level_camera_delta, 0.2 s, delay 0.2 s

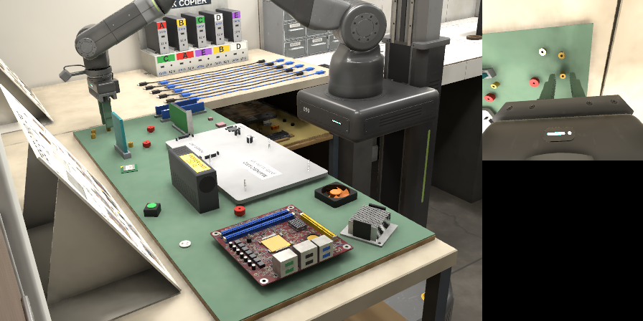R -398 443 1308, 0 100 0, -50 0 87, 28. Base. Camera 483, -2 41 91, 100 6 0

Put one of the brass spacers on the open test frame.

R499513500500500500500 B500500500
